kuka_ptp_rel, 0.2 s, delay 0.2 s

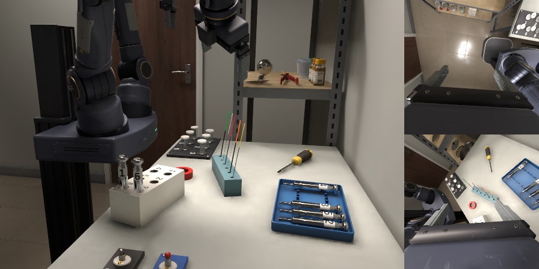R joints 41 30 13 52 16 109 -68, 460 -414 336, 3 70 -72, 68 -54 -50, 110. L joints 65 -22 7 79 -8 105 -62, 151 469 457, 0 0 -100, 0 -100 0, 110. Torso joints 564. Base. Camera 508 -1163 362, -12 96 -25, 99 13 0

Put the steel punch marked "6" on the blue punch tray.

R: PTP_REL {A1 7.70, A2 -0.30, A3 3.03, A4 0.32, A5 1.32, A6 -0.43, A7 -8.33}
L: PTP_REL {A1 0.00, A2 0.04, A3 0.02, A4 -0.14, A5 -0.01, A6 0.11, A7 0.00}
